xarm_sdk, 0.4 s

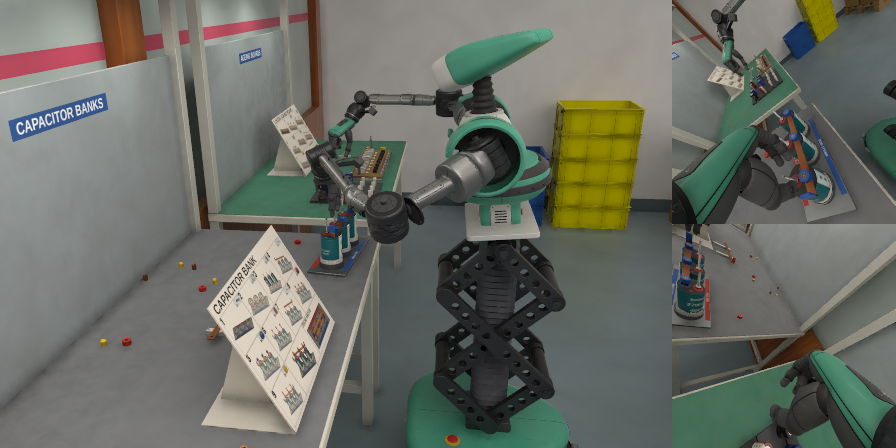R 524 -497 223, 1 0 -100, 76 65 1, 16, tips 15 25 124, 15 69 125, 6 44 74, -10 40 66, -21 39 59. L 456 34 194, 0 0 -100, -5 100 0, 27, tips 15 -26 125, 24 -68 126, 6 -68 125, -10 -40 66, -22 -39 59. Base. Camera 134 1675 784, 18 -92 -36, -98 -18 -3
right.set_servo_cartesian([524.0, -496.8, 223.3, 179.5, 0.6, 130.3])
right.set_gripper_position(143)
right.move_thumb(15.3, 25.2, 124.1)
right.move_index(15.2, 69.1, 125.2)
right.move_middle(6.3, 43.7, 74.2)
right.move_ring(-9.7, 40.1, 66.0)
right.move_little(-21.2, 39.3, 59.1)
left.set_servo_cartesian([455.6, 34.4, 193.9, -179.7, -0.2, -177.2])
left.set_gripper_position(240)
left.move_thumb(14.6, -25.8, 124.6)
left.move_index(23.7, -68.1, 125.6)
left.move_middle(6.4, -67.9, 125.1)
left.move_ring(-9.8, -40.4, 65.9)
left.move_little(-21.6, -39.1, 59.3)
base.move(0.0, 0.0, 0.0)

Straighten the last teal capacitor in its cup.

right.set_servo_cartesian([523.9, -497.1, 223.3, 179.5, 0.6, 130.3])
right.set_gripper_position(145)
right.move_thumb(15.1, 25.0, 124.1)
right.move_index(15.0, 68.9, 125.2)
right.move_middle(6.1, 43.9, 73.7)
right.move_ring(-9.8, 40.1, 65.5)
right.move_little(-21.0, 39.3, 59.2)
left.set_servo_cartesian([453.2, 34.3, 184.1, -179.6, 0.0, -195.0])
left.set_gripper_position(243)
left.move_thumb(14.6, -25.6, 124.6)
left.move_index(24.2, -68.1, 125.0)
left.move_middle(6.4, -68.1, 125.2)
left.move_ring(-9.8, -40.4, 66.0)
left.move_little(-21.4, -39.1, 59.4)
base.move(0.1, -0.2, 0.0)
